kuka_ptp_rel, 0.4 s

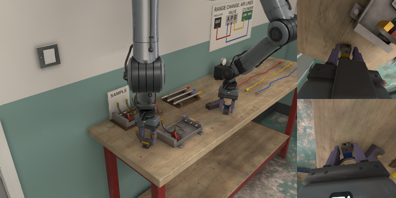R joints -38 0 19 88 -19 -50 65, 99 -348 26, 1 1 -100, 91 42 1, 44. L joints -18 17 -39 84 -2 -60 -25, 185 129 26, 0 0 -100, -93 -36 0, 43. Torso joints 772. Base. Camera -528 760 692, 67 -60 -44, -68 -73 -3

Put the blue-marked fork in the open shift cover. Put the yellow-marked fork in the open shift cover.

R: PTP_REL {A1 -0.07, A2 0.00, A3 -0.17, A4 0.05, A5 0.34, A6 0.04, A7 -0.06}
R: GRIP(0.4)
L: GRIP(0.3)
